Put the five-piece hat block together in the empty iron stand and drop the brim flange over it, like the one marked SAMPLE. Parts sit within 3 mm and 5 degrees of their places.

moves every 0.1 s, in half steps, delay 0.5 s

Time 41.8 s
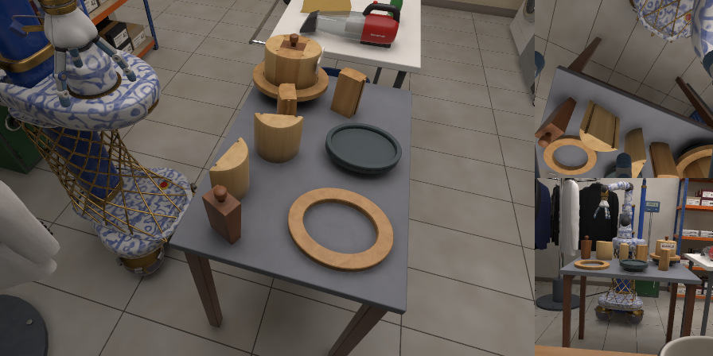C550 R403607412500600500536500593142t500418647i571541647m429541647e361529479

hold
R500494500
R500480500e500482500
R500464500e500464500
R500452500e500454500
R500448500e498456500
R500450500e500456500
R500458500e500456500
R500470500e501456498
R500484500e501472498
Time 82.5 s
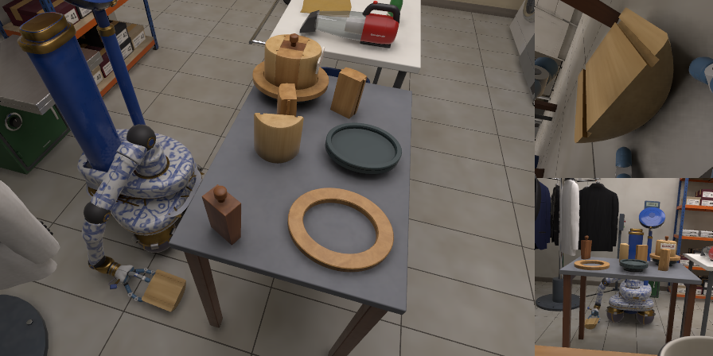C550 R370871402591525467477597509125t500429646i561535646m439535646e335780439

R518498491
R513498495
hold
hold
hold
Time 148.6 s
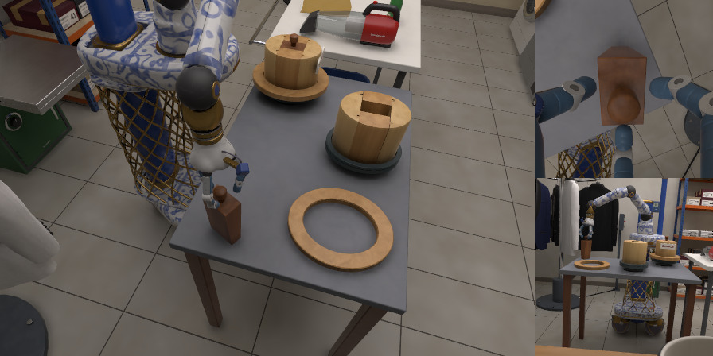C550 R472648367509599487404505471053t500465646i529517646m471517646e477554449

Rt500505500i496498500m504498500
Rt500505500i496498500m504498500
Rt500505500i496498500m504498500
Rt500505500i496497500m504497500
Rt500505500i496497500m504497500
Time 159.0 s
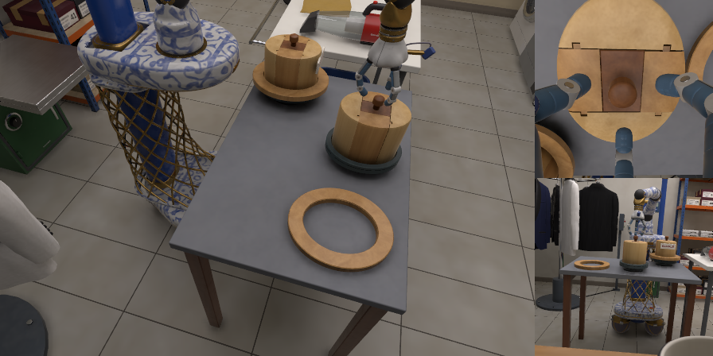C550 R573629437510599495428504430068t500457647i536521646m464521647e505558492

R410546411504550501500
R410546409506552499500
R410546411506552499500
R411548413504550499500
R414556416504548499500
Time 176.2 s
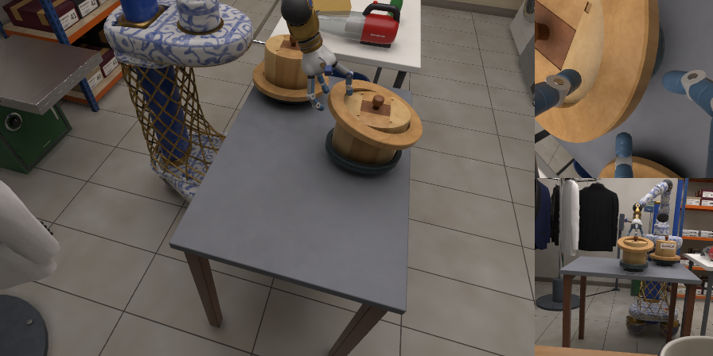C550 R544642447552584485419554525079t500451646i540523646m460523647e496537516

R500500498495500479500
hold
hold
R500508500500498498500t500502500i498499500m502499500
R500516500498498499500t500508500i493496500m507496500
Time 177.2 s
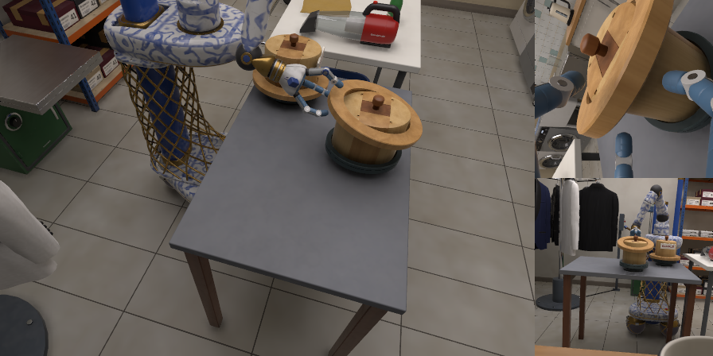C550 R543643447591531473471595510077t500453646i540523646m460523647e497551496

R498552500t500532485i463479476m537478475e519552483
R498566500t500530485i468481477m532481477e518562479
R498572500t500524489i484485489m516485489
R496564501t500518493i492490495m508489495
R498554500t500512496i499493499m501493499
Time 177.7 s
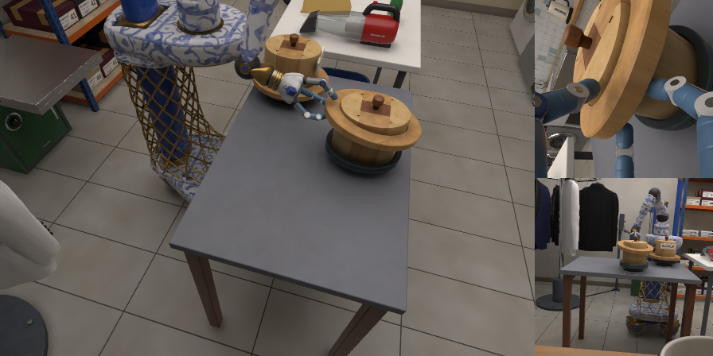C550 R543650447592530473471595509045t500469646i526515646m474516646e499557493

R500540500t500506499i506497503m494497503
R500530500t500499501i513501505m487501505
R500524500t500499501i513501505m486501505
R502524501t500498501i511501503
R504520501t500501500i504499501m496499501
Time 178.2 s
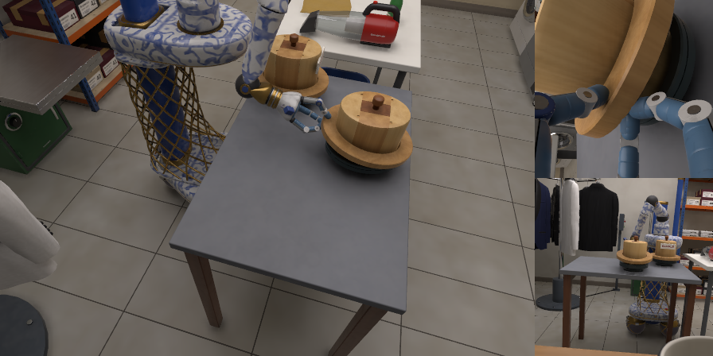C550 R542666447592529473472596508015t500477644i506510639m494510639e503573487

R504516499t500501500
R502508500
Ri501499500
Rm499500500
Rt500501500
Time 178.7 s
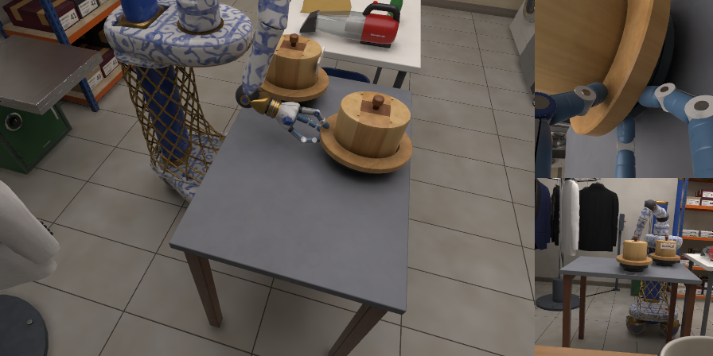C550 R542675447592530473472595508031t500475646i519513645m481513645e503581485

hold
Rt500496501i505502501m495502501
R498500500t500487500i512507501m487507501
Rt500482500i517510501m483509501
R494500501t500486500m486508500e505504505
R481500505
R467498510
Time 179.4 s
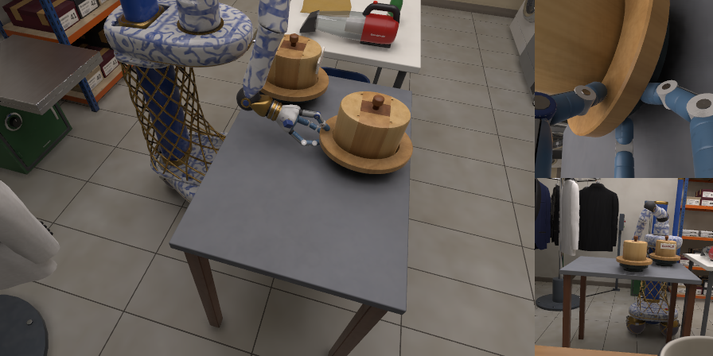C550 R543677447591530473471595508034t500474646i521512646m479513646e504583484

R454490513503500503500
R450480514504500509500
R465452509508500523500
R481426505511500538500e502368567
R489404505514498550500e492336601
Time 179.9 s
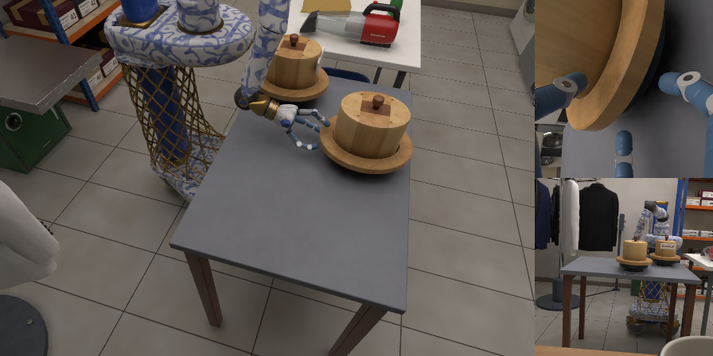C550 R540677447591530473471595509072t500456647i538522647m462522646e504583485

R491396504516498556500
R490404500515500552500
R491416498511502545500
R493436496507502535500
R497456497504500526500
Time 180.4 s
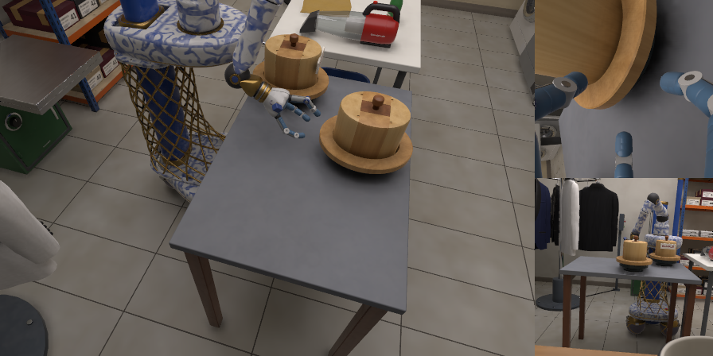C550 R531666450583550476452587515074t500455647i538522647m461523646e503567490

R499476496
hold
hold
hold
hold
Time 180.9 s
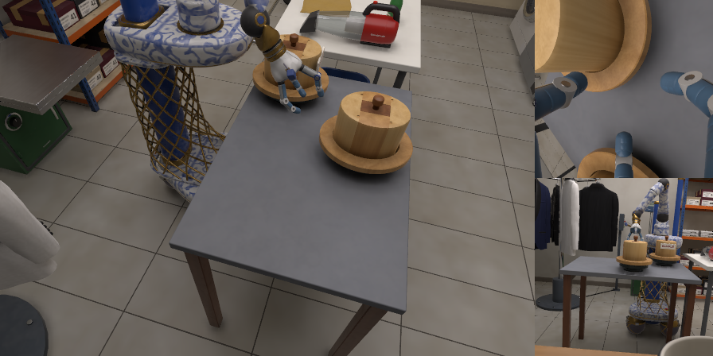C550 R528647451558580483424560523074t500455647i539522647m461523646e492535513

hold
hold
hold
hold
hold
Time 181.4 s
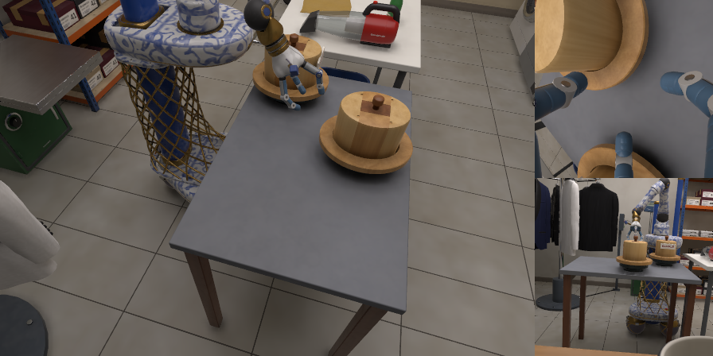C550 R527645451555582484422558523074t500455647i539522647m461523646e490533515

hold
hold
hold
hold
hold
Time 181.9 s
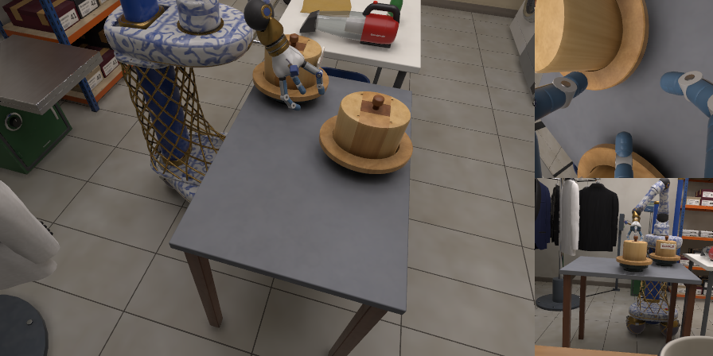C550 R527645451555582484422558523074t500455647i539522647m461523646e490533515

done
